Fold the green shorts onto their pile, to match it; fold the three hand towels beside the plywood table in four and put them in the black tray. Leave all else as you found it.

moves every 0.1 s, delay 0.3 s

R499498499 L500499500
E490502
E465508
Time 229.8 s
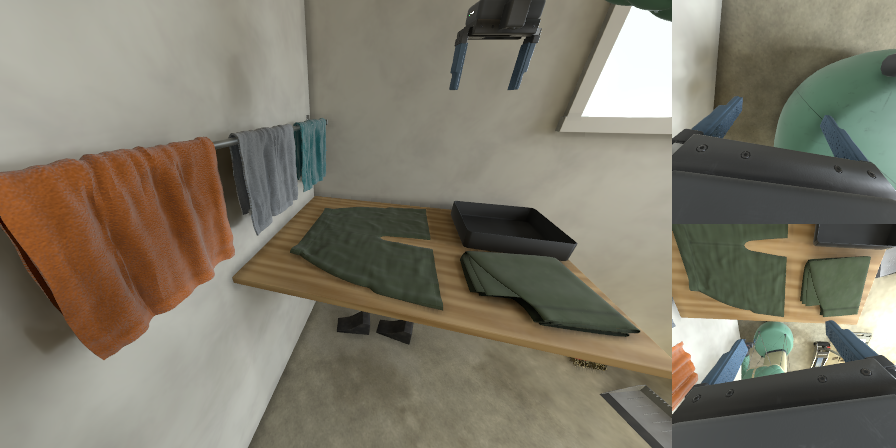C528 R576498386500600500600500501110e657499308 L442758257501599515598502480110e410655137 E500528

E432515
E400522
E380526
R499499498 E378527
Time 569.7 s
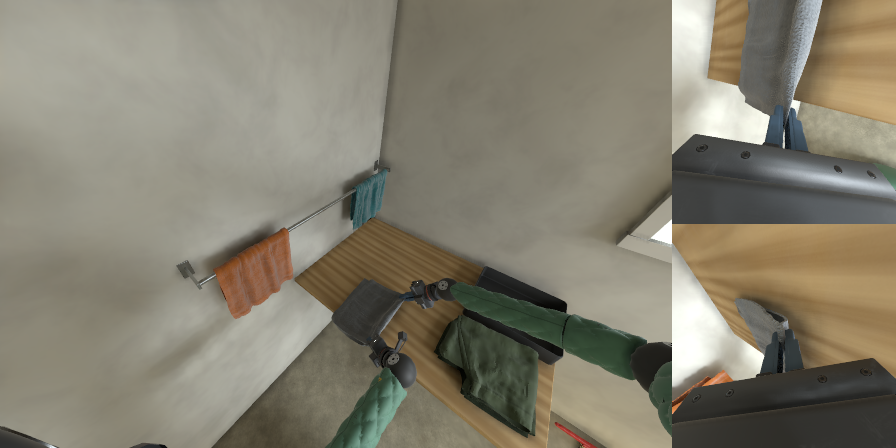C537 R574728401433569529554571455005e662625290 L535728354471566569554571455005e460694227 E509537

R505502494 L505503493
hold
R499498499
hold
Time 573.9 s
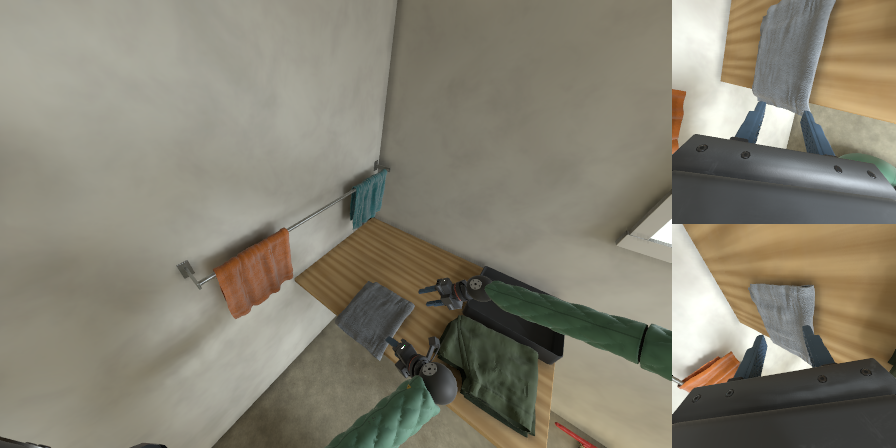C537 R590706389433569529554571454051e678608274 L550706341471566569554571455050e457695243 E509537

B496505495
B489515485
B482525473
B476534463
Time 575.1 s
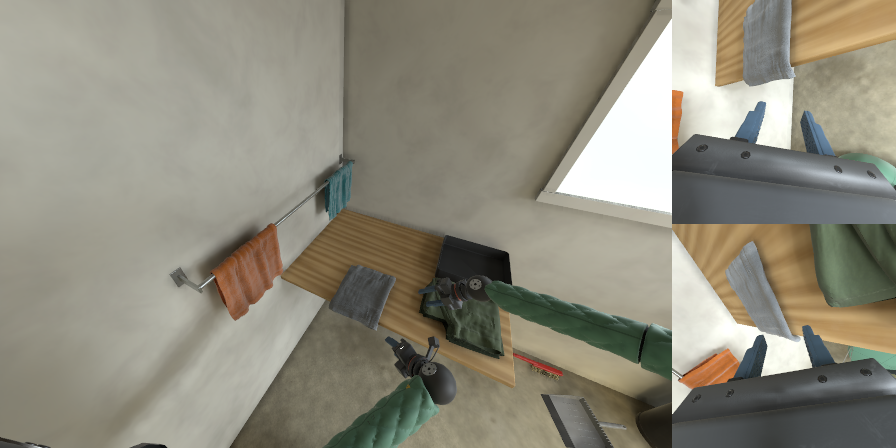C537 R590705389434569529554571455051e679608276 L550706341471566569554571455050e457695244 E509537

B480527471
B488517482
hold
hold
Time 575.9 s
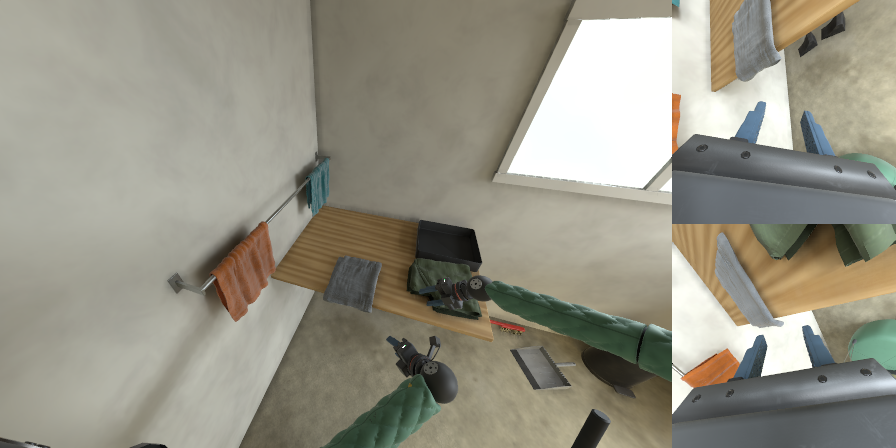C537 R590707389433569529553571454051e678609274 L550706341471566569554571454050e457695243 E509537

hold
hold
hold
hold
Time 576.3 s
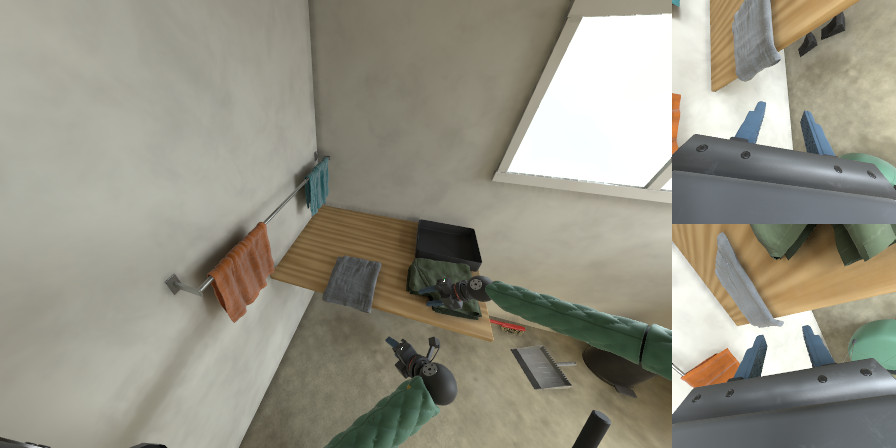C537 R590705389434569529554571454051e679608274 L549706341471566569554571454050e456695243 E509537

R497499498502499498500 L496499503501498498500
R494498496505498496500 L492498505502496495500
R492497496506497494500 L490498507503496494500
R491498496507496494500 L489498509503495493500
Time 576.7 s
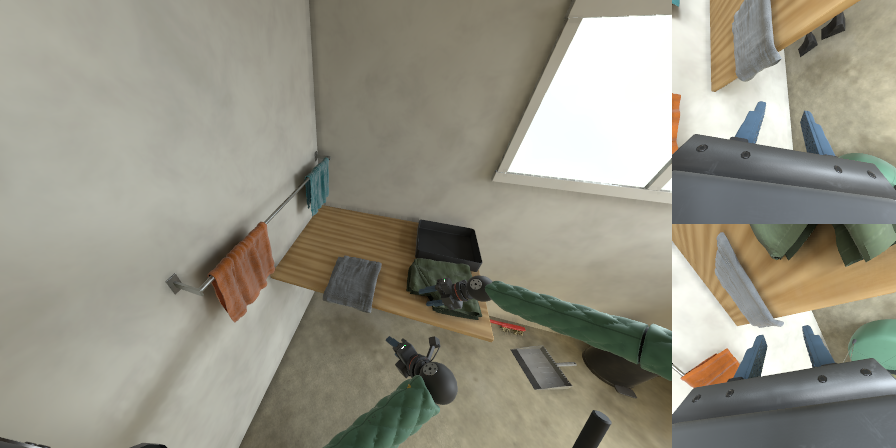C537 R589706388434569529555571455051e678608274 L549706341471566569555571455050e456695243 E509537

R491499496507496494500 L488499510503494493500
R491500495508496493500 L488500511504494492503
R491500496508496492500 L488500512504494492500
R490500495508495492503 L487500512504493491500
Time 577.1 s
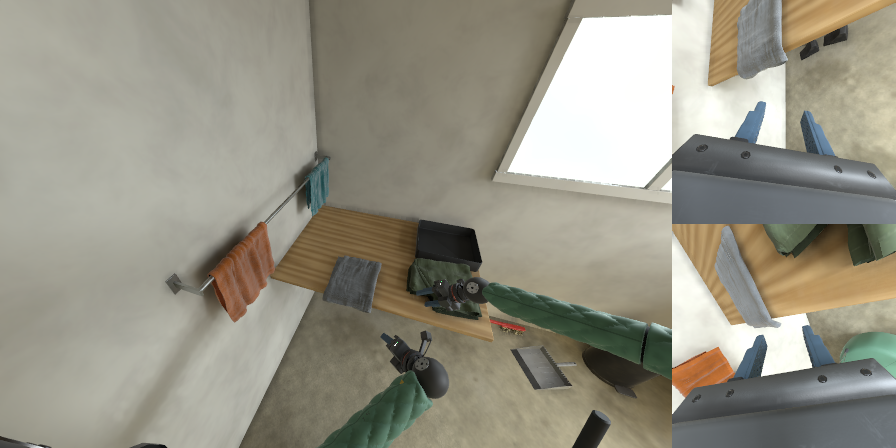C537 R587706387437571532561570464051e679607275 L546706345472566570564567462050e455695242 E509537

R489500495509495492500 L487500512504493491500
R489500495510495491500 L486500512504493491500
R488501494510495490500 L485500514505492490500
R487500495510494490500e497503504 L485500514505492489500
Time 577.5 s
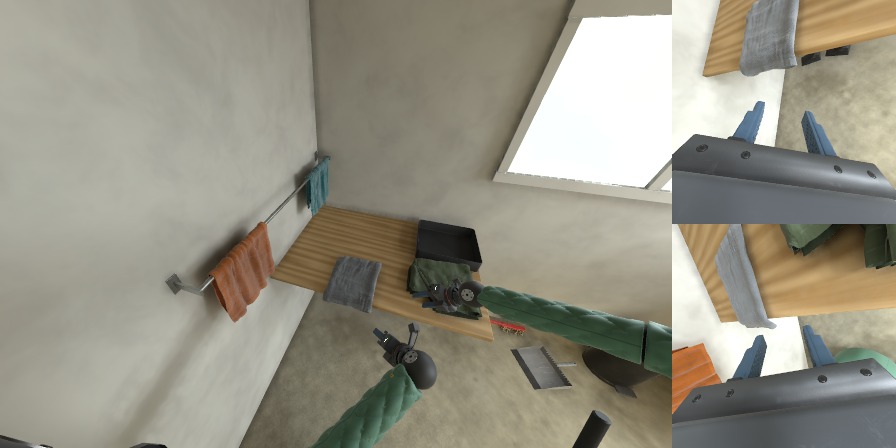C537 R584707386443573537571567477054e679605276 L541706350473565571574561472053e453695240 E509537

R487502494511494490500e496508502 L484501514505491489500
R487502495511494490500 L484501513505491489503
R487502495512494490500 L483502514506491489500e498500502
R486501496512494490503 L484501514506491488500e498500502
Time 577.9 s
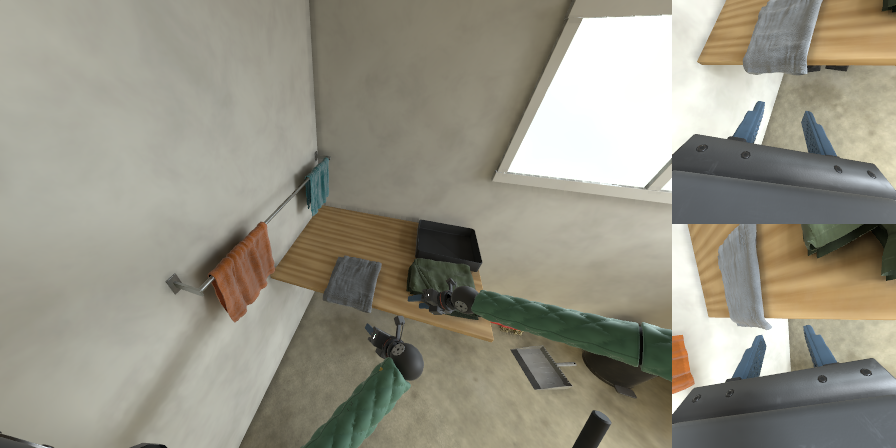C537 R579708384450575544581559493054e679605277 L535707356475564572585550485053e452695239 E509537

R486502495512493489500 L483502515506490488500e500500501
R486502496513493488500 L483503514505490488500
R485502496513494488500 L483503514506490488500
R485503496513494489500 L483503514506490487500
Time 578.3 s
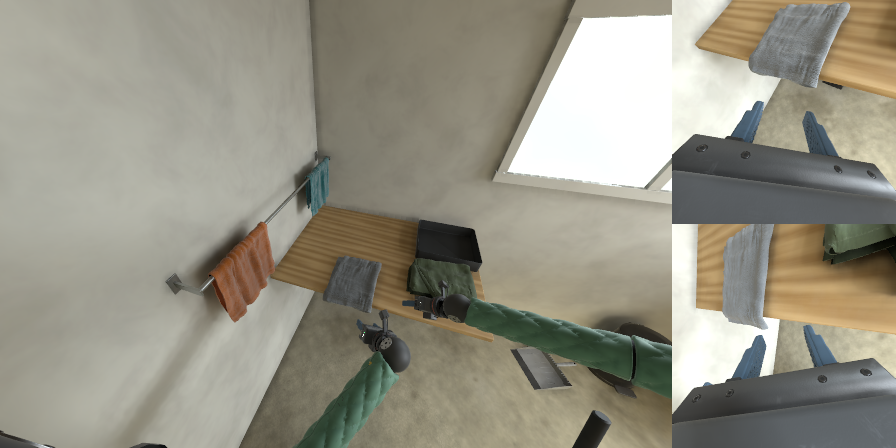C537 R574709382456573553588546510054e677612273 L528708362475563574594535501056e450696237 E509537

R485502497513493489500 L484503513506490487503
R485503497513493488500 L483503513506490487500
R484503498513493488503 L483504512506490487500
R485503498513493488500 L483504512506490487500
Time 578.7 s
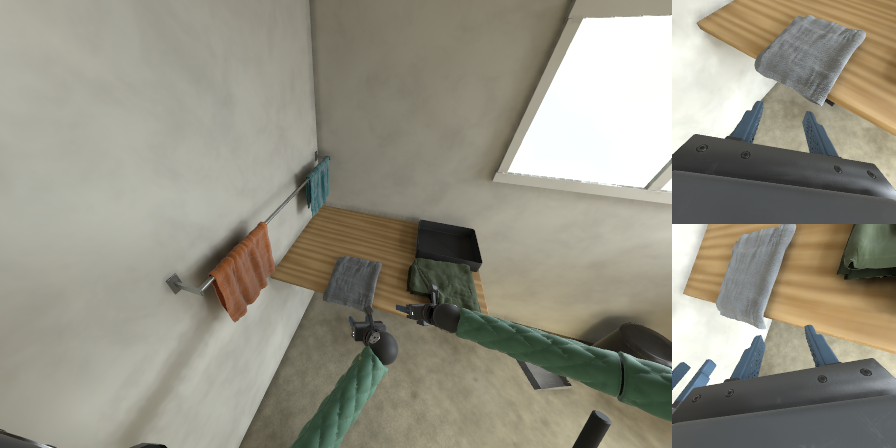C537 R568711381463568563593525528057e674624269 L521711369475561576597514520059e450695235 E509537

R485503498514493488500 L483503512506490487500
R485503498513494488500e488519498 L484504511506490487503e503500501
R485505498510495486500 L485505510504494485500
R485506498507496483503 L485506511503497483500
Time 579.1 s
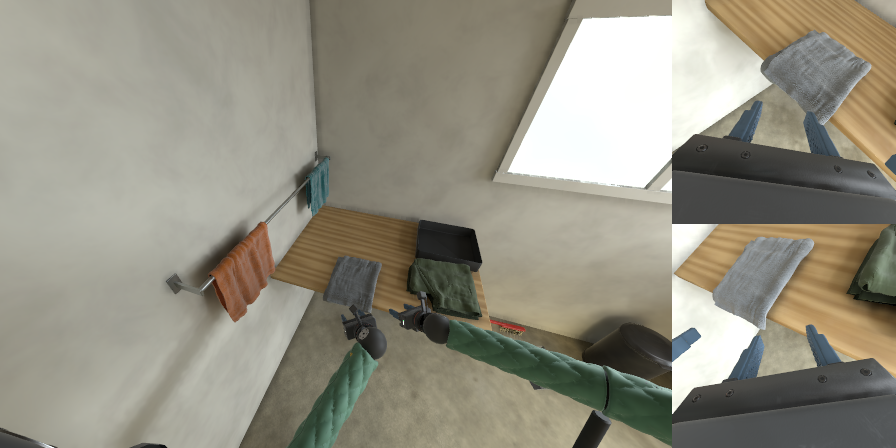C537 R562713380467561572591501540060e669633266 L514713375475558577593493535059e451695232 E509537

R485506499505497482500 L486507510502499483500
R486507499505497482500 L487508510502500483503
R486508498505497482500 L488508509503500483500
R487509498505497482503e484509517 L488508509503499482500e485500502
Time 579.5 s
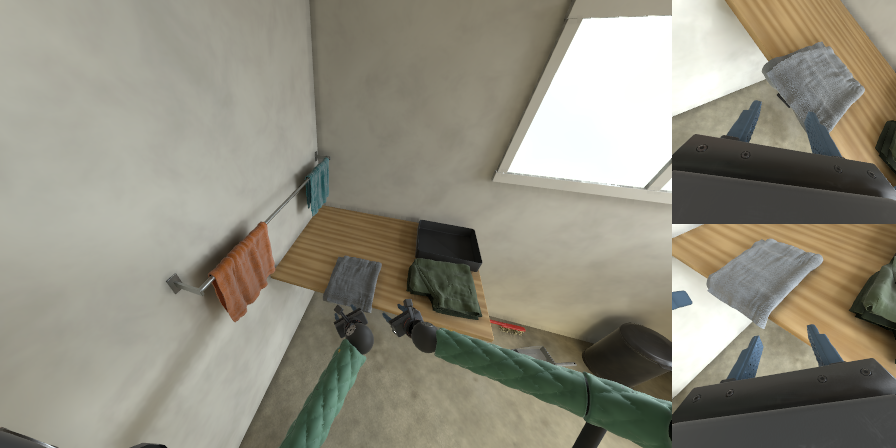C537 R556715380476558578586475545063e664638269 L508716380484559579587470540062e448695231 E509537

R486509498505497483500e483509518 L488509509502499483500e485500503
R486509499504498483500 L488510509502500484503
R486510499504498483500 L488511508502500484500
R486511500505497483503 L488510507502500484500
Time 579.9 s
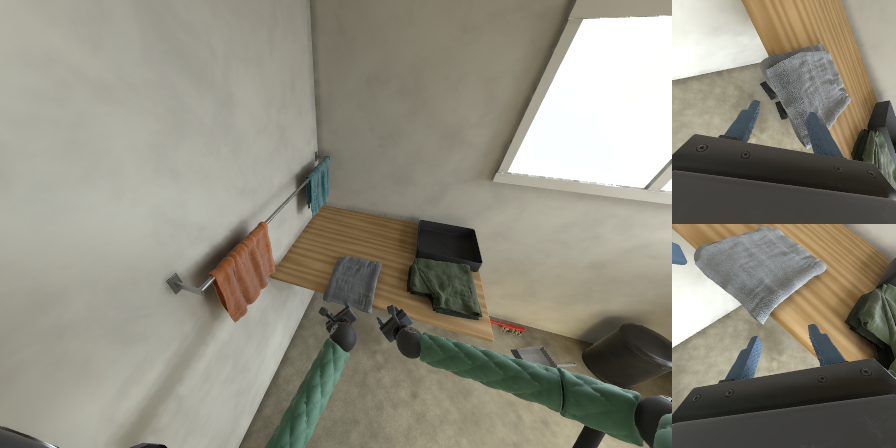C537 R551720379487557581574451546066e658642275 L503720384498558581576448539065e442695230 E509537

R488511500505497484500 L490510507502500484500
R487510499504498485500 L490510507502500485500
R487510500504498485500e480509516 L490511506502499485500
R487510500504498485503 L490511506502499485504
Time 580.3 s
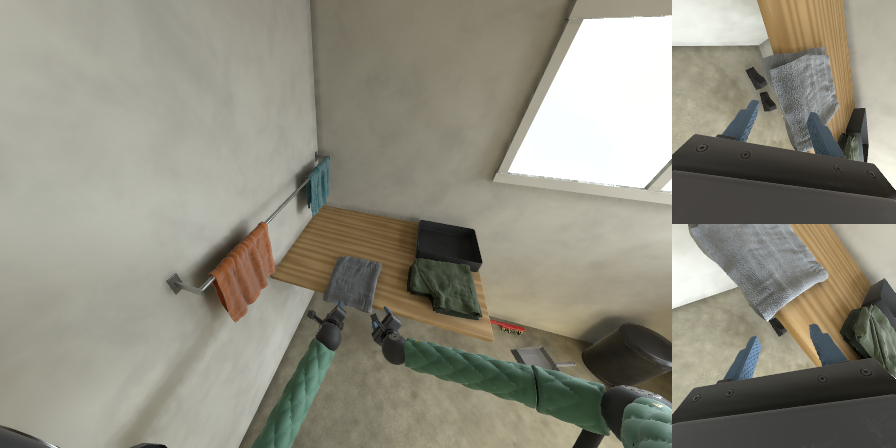C537 R546725379497553585558432544069e650648280 L499725388511555583561430538068e437695228 E509537

R489509501504498486500 L491510506502500486500
R488511499503498486500 L491510505502500487500e483500509
R489510500503498487500 L492509504502500488500e485499508
R489509500503498487500 L492509504502500488500e488499508
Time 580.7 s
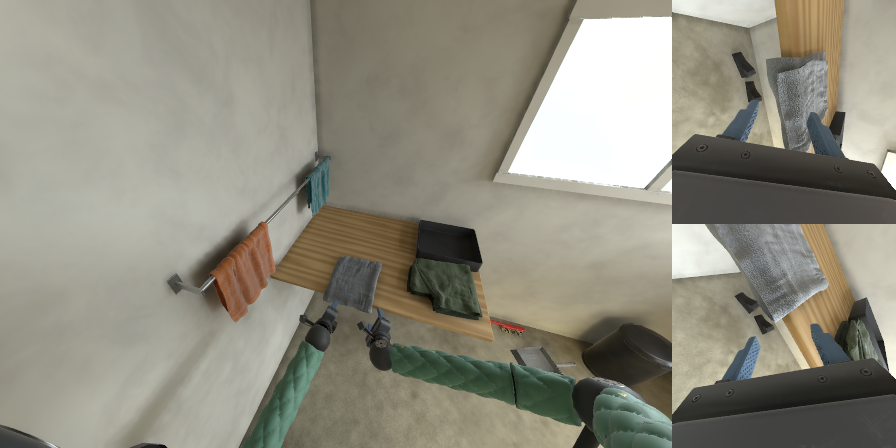C537 R541730380505547588540418541072e642652285 L495730390522549585544418536070e432695229 E509537

R490508501503498488500 L492508504502500489500e489499508
R490508500503498489503 L493509503501500489500e489500509
R492508500503499490500 L494508503501500490500e490499509
R492507501503499491500 L494507502501500491503e490499509
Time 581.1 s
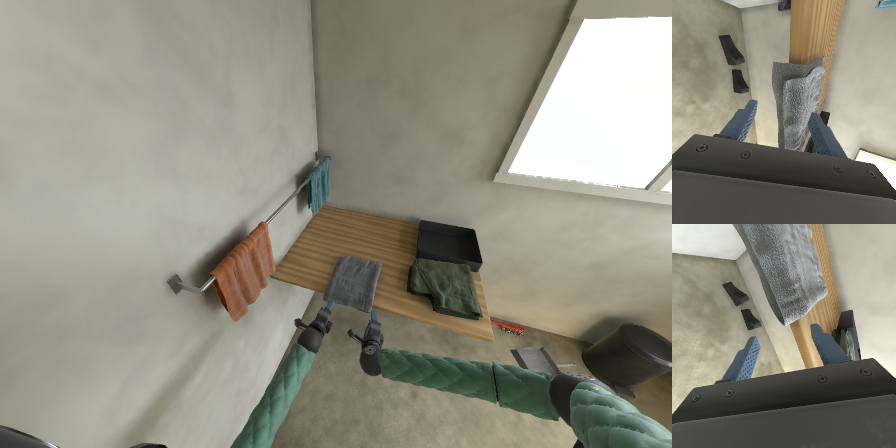C537 R537734380511541590523410538072e635655289 L492734392529542586529410534072e426694230 E509537

R492506501502498491500 L495506501501500492500e491499509
R493505500502498493500 L495506501501499493500e493499508
R496502500501500496500 Le496500507
hold
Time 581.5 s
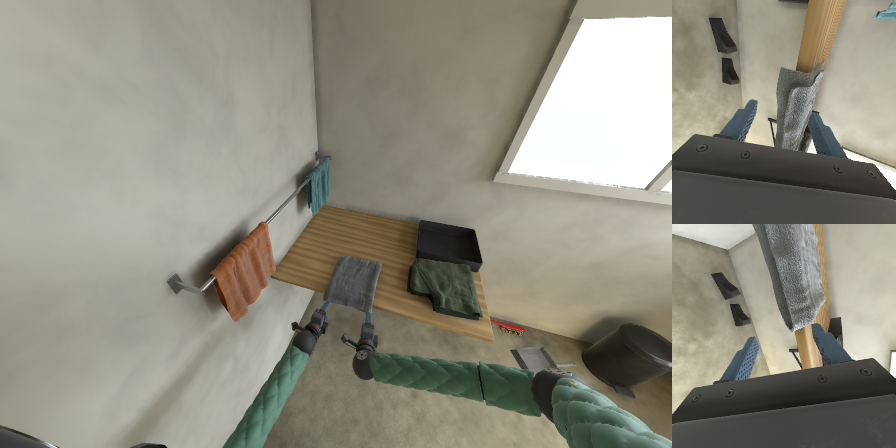C537 R533738381514536592509407535075e629658291 L490738394535536587517407532075e422694232 E509537

hold
hold
hold
L500499499500500499500
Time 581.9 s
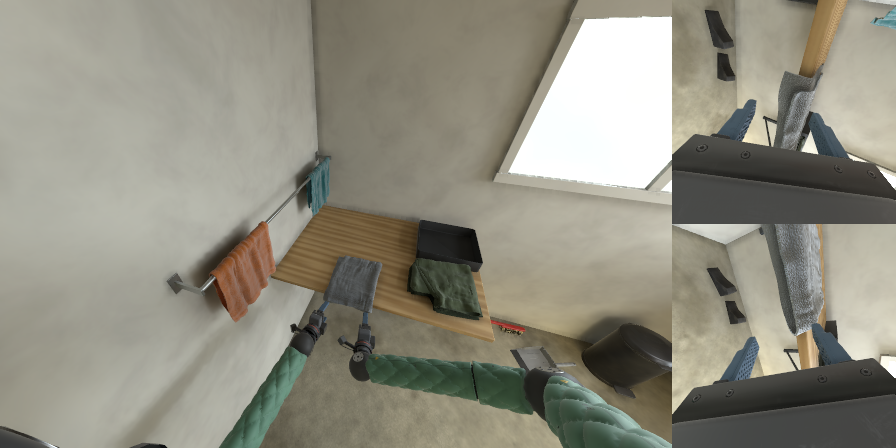C537 R533739381515534593506406534075e627659292 L490739394535534587513406532075e421694232 E509537

hold
hold
hold
hold
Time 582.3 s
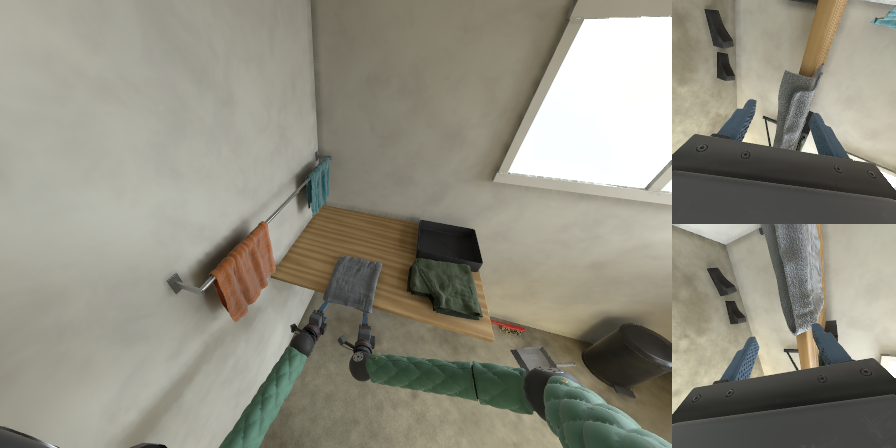C537 R533739381515535593506406534075e627659292 L490739394535534587512406532075e421694233 E509537

R500499499
R501500498
R502500498 L501498500
hold
L500499499
hold
R500498501 L500499500
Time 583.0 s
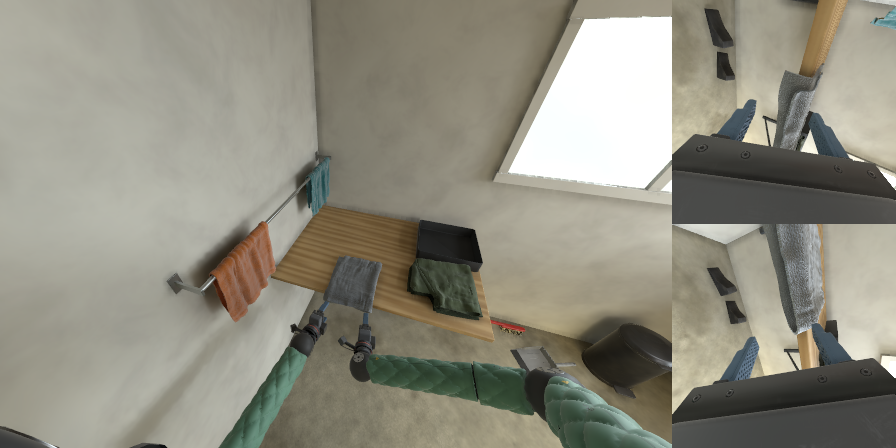C537 R533739381515535593506406534075e628659292 L490739394535534587513406532075e421694233 E509537

R502499510501500501500 L505500510500501500500
R505500520501500502503 L511503520500501499503
R507501526501500503500e495495511 L514503527499501498500
R507500526501500503500e495494512 L513503525499501497500
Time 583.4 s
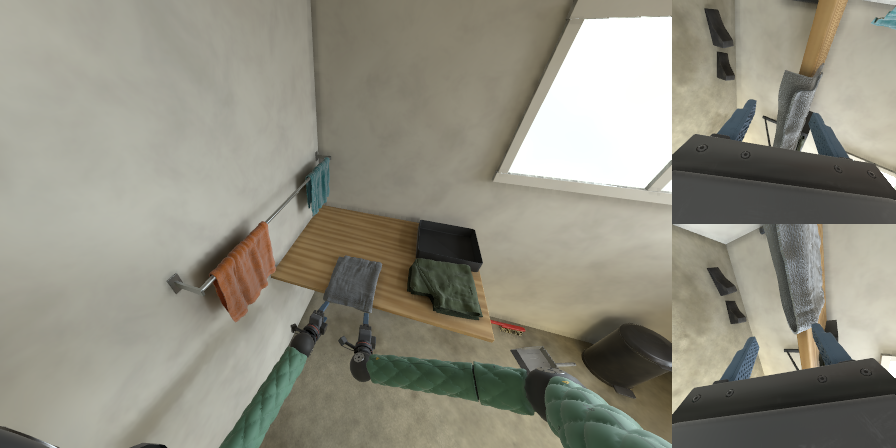C537 R533739381515535593506406534075e628659292 L490739394535534587513406532075e421694233 E509537

R508499526e495495511 L510500526
R508498525e495496511 L509498525
R508497523e495496511 L508496523
R507497519500500500487e495496509 L506497519499500500487
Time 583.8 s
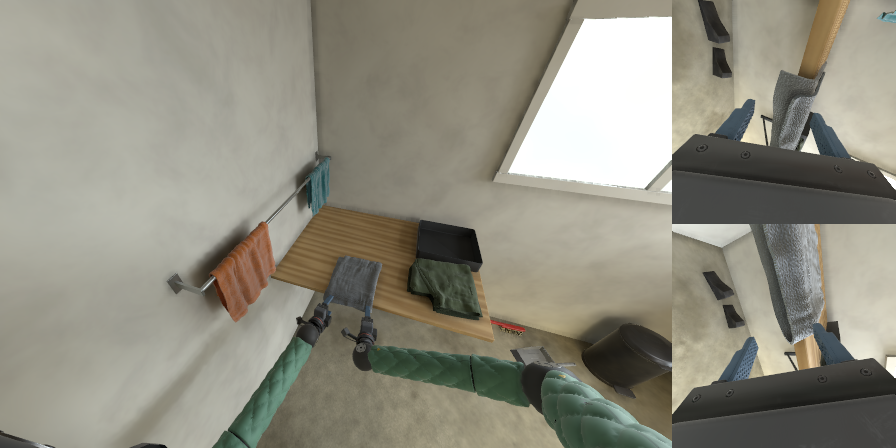C537 R536740392514534593510406532078e626657295 L495741405538534586510406532078e424694247 E509537

R504496510 L504494511
R500495500500500500473 L500492501500500500472
R498492493 L498490493
R497490491500500500490 L497488490500500500490
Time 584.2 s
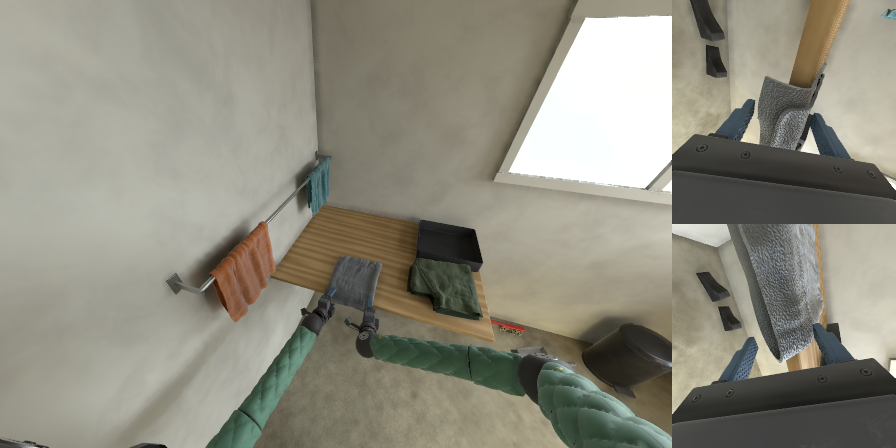C537 R539740401514534593510406532076e625655298 L498740415538534586510406533078e426694255 E509537

R497489492500500500490 L497488491500500500486
R498490494500500500490 L497490494500500500490
R498493496500500500490 L498493496500500500490
R499496498500500500490 L499496498501500500490
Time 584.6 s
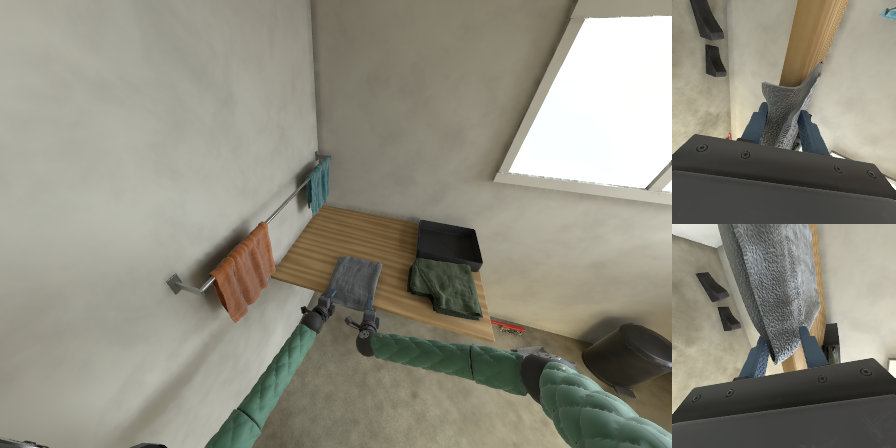C537 R538737399514534593510406533041e627654297 L498736412538534586510406533036e425694252 E509537

R499498498500500500480 L500498499501500500490
R500499498500500500490 L500499499500500500490
R499500498500500500495 L499500498500500500492
R499501499500500500495 L499501498500500500495
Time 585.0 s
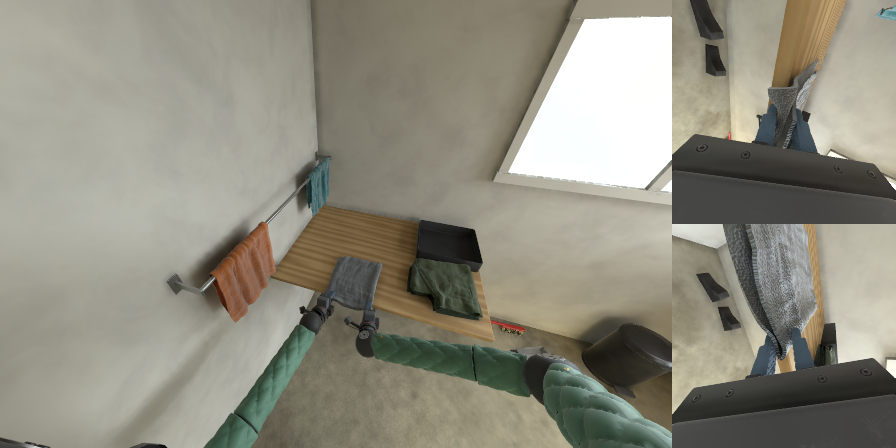C537 R538735398514534593510406533012e628654297 L497735411538534586510406533016e424694251 E509537

R499500499500500500495
R500500499
hold
hold
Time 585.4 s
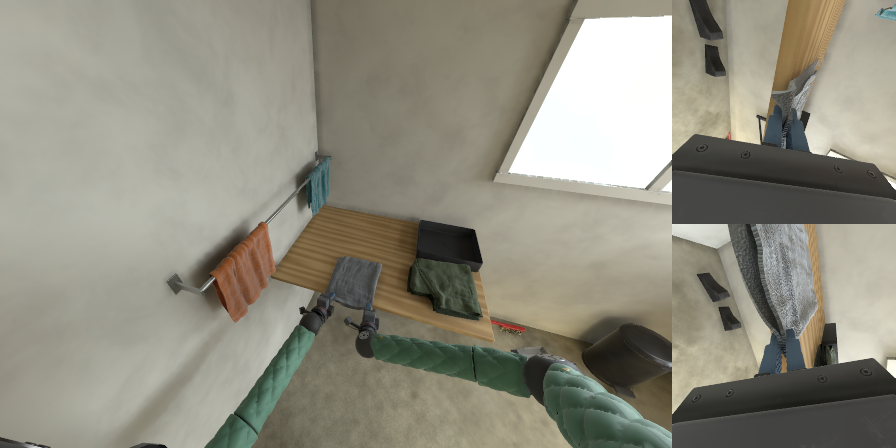C537 R538735398514534593510406533006e628654297 L497735411538534586510406533007e424694250 E509537

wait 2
R500492501498500501500 L500492501498500501500
R501484504497500501500e506491507 L501484504497500501500
R502478506495500501490e509486510 L501477506496500501500
R503475507495500502500e510485509 L502475506494500502500
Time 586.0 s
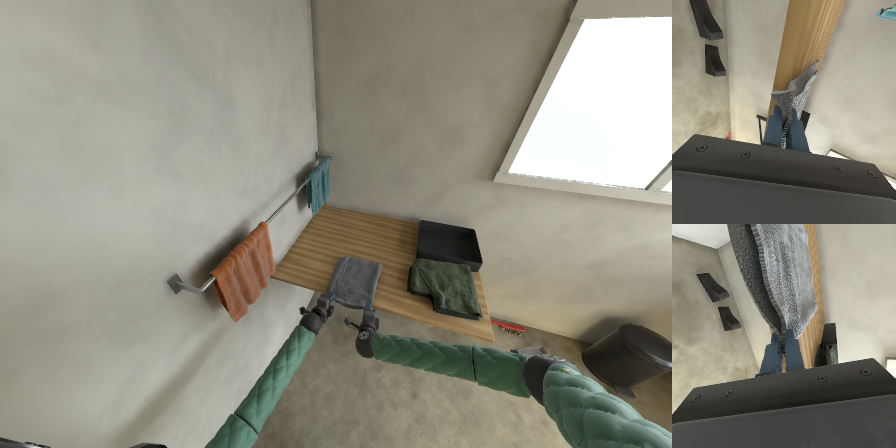C537 R538734398514535593510406533006e628654297 L497734411538535586511406534007e424694251 E509537

R503471508494500502500e511484509 L502472506494500502500
R503469508493500502500e511482510 L502469507494500502500
R504467509493499502500e512480510 L502468508493499502500
R505466511494498502500e513478511 L503465509493498502500
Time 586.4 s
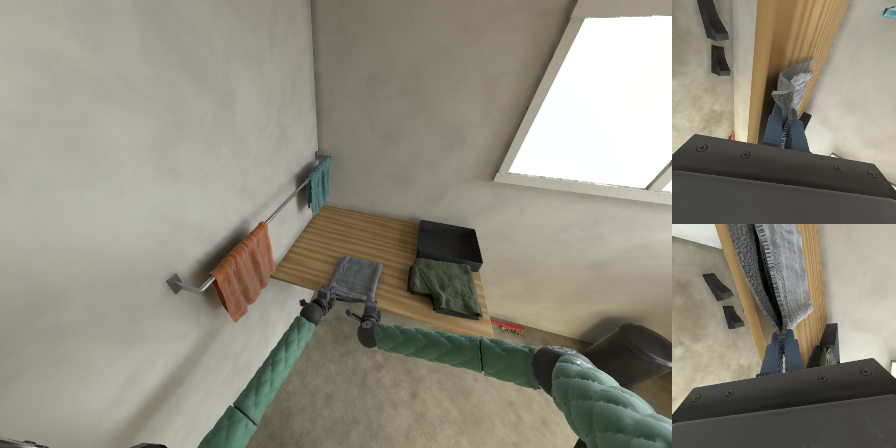C537 R539726400513541590512409539005e632649299 L498726414537541583512409540007e422693254 E509537

R506464512493498502500e514476512 L505463509493498502500
R507462513493498502500e514473512 L506462509493497502500
R507461513493497502500e514471512 L507461509493497502500
R509461513493497502500e514470512 L507460509493497502500
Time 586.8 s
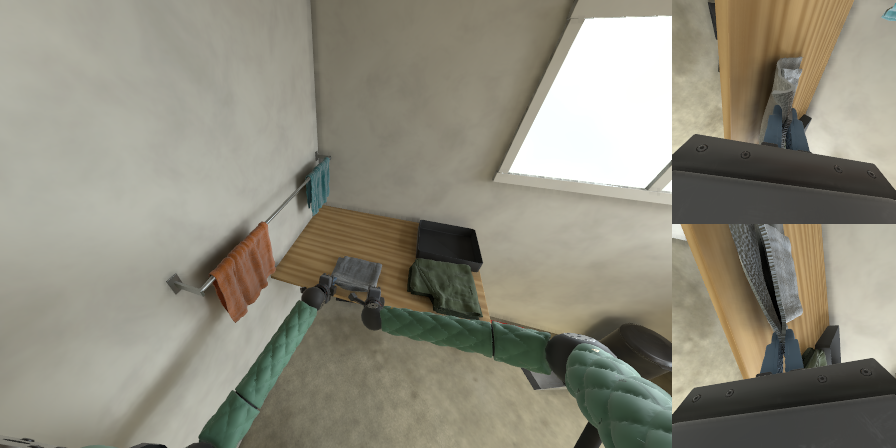C537 R541710406510551586514414549005e640638304 L500710418534551579514414550007e423692263 E509537

R509460513492497502500 L507459509493497502500
R509458513492497502500 L508457507493496502500
R509458511492496502500 L508457505492496502500
R508458510492496501500e511467511 L507458504492497502500
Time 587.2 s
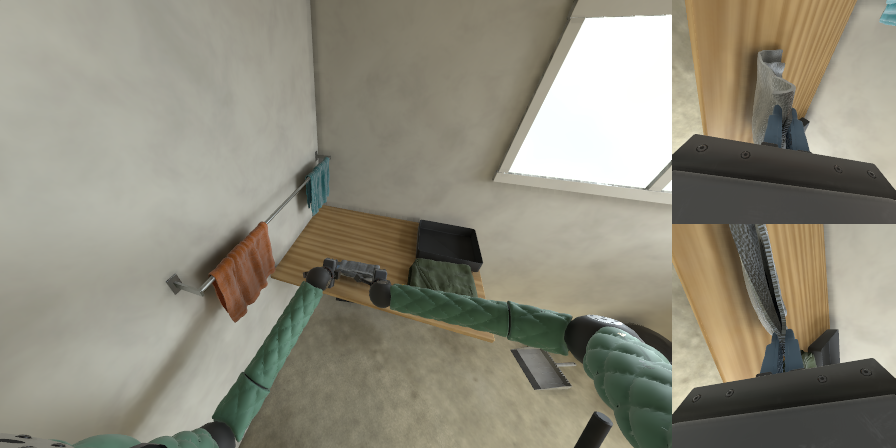C538 R544694412505560580514420559005e647625307 L502694422529560575514420559007e429691272 E509537

R507457509492496501500e510465512 L506457503492497501500
R505459507491496501500e508465512 L505459502491496501500
R506459507491496501500 L505459501491496501500
R507460506491496501500 L506460501492496501500
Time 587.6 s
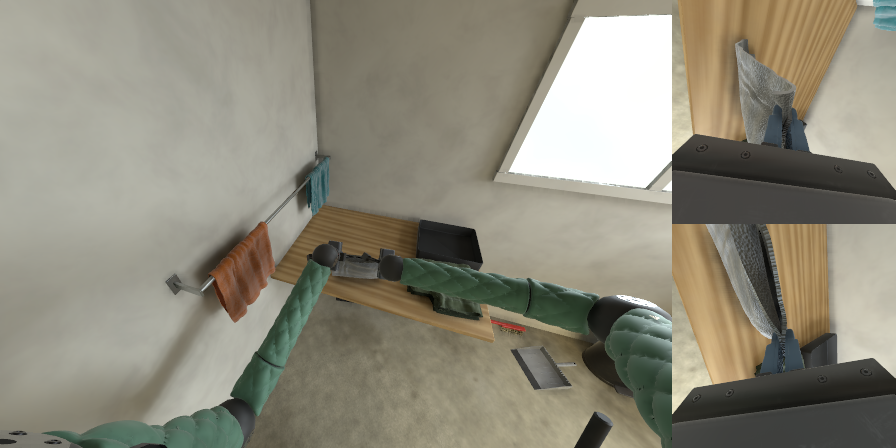C538 R548679416500567574512427567005e651615310 L505678424524568569513427567007e436689281 E509537

R506460505491496501500 L505460500492496501500e522484534
R506462504492497501500 L505463499492496501500e520483534
R506464504493497501500 L504464499493496501500
R505467503493497501500 L504467499493497501500
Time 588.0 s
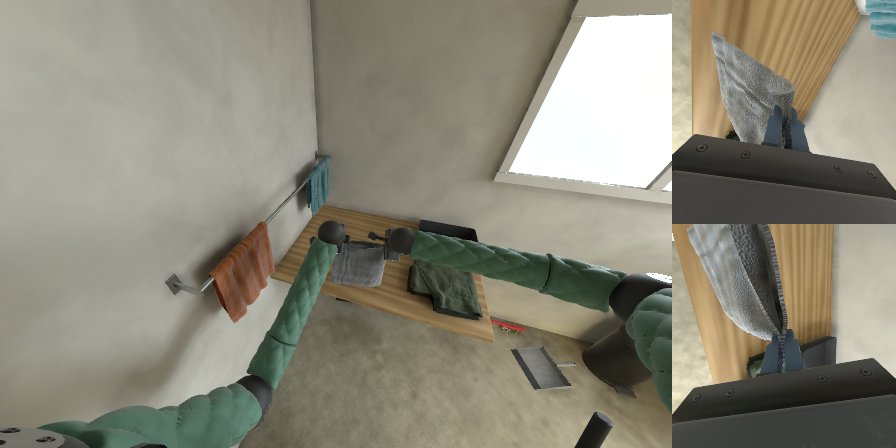C538 R551662419494576565509436576005e656601312 L508662425519576562510436576007e445684293 E509537

R503470502493497500500 L504470498493497501500
R503471502494497500500 L503472498494497501500
R503476501495497500500e498486506 L503476497495498501500
R502479500496498501500e498488505 L502480497496498501500
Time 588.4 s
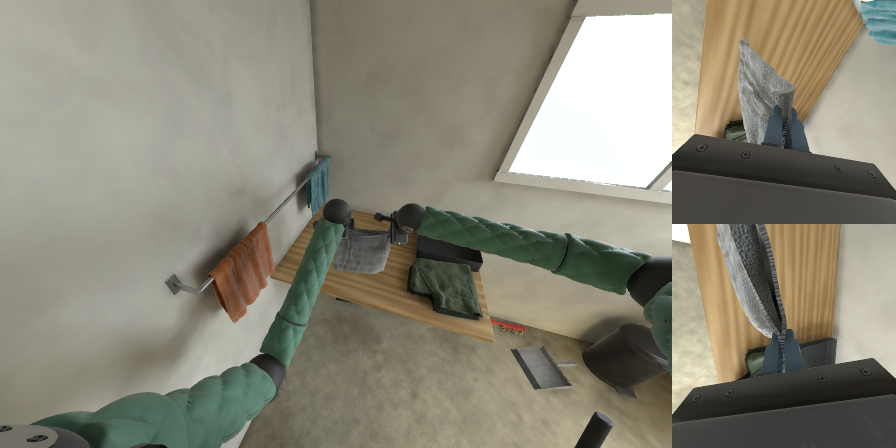C538 R553648421491582557507444582005e658590314 L510647425515582554506444583007e452678304 E509537

R500487499497499500500e497493505 L500487498
R499494499
hold
hold
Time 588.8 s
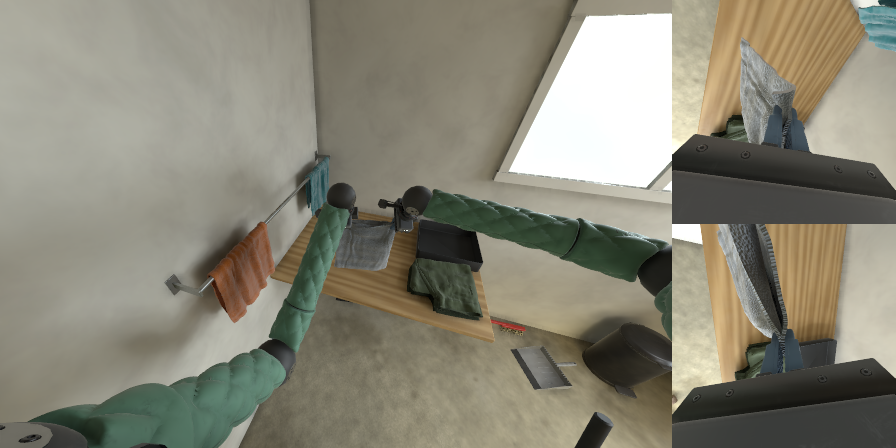C538 R555639421488585551504449586005e659583314 L512639424512586549504450586007e458673311 E509537

hold
hold
hold
hold
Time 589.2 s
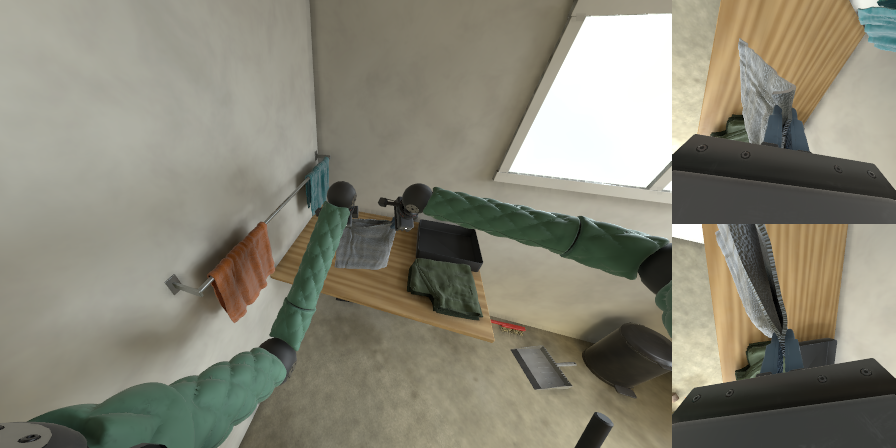C538 R555638422489586550504450586005e659582315 L512638424512586549504450586007e459673312 E509537

hold
hold
hold
hold
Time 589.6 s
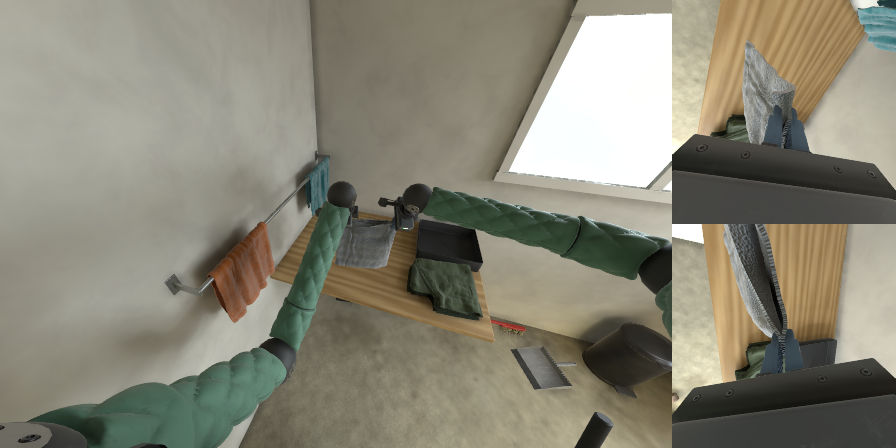C538 R555638422489586550504450586005e659582315 L512638424512586549504450586007e459673312 E509537

hold
R498498498 L498498499
hold
hold
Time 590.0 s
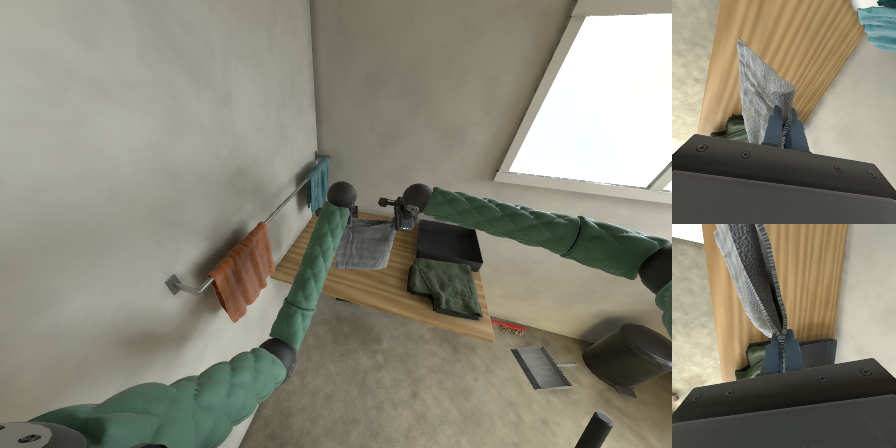C538 R555638422489586550504450586005e659582315 L512638424512586549504450586007e459673312 E509537

hold
hold
hold
hold
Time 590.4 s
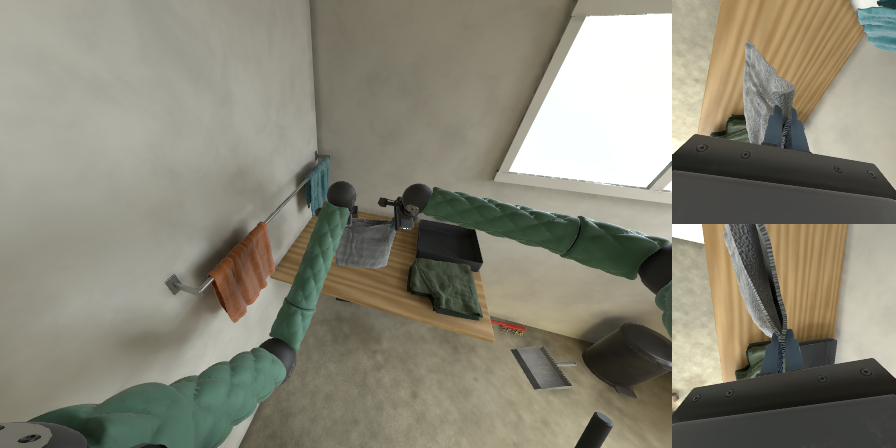C538 R555638421489586550504450586005e659582315 L512638424512586549504450586007e459673312 E509537

hold
hold
hold
hold
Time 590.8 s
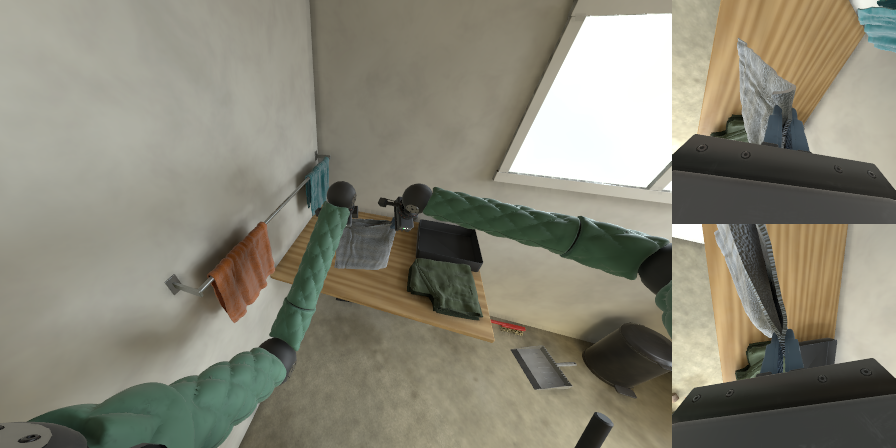C538 R555638421489586550504450586005e659582315 L512638424512586549504450586007e459673312 E509537

hold
hold
hold
hold
